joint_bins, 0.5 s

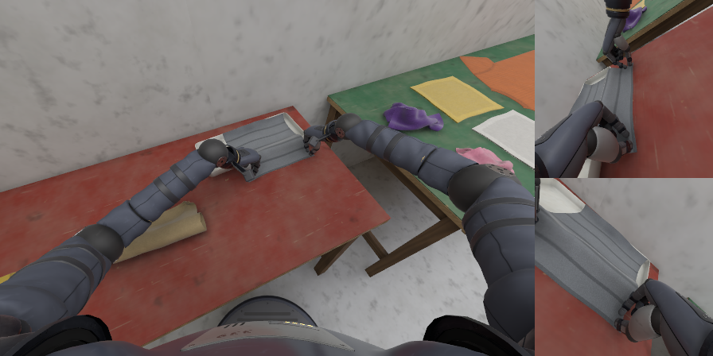R joints 63 32 -80 68 65 -40 9, 672 -157 816, 2 1 -100, 87 50 2, 0, tips 15 38 124, 16 57 125, 6 44 74, -10 40 66, -21 39 60. L joints 37 25 -50 93 38 -61 7, 560 53 816, 3 -2 -100, -76 64 -3, 0, tips 14 -38 125, 16 -58 126, 6 -43 74, -10 -40 66, -21 -39 60. Torso joints 705. Base. Head 0 54. Camera 122 0 1408, 58 0 -81, 0 -100 0

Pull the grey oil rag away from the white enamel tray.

120 150 129 162 112 127 147 4 128 127 128 128 128 128 128 128 128 128 128 128 128 128 128 117 128 125 150 112 120 144 0 129 129 127 128 128 128 128 128 128 128 128 128 128 128 128 128 128 128 128 128 128
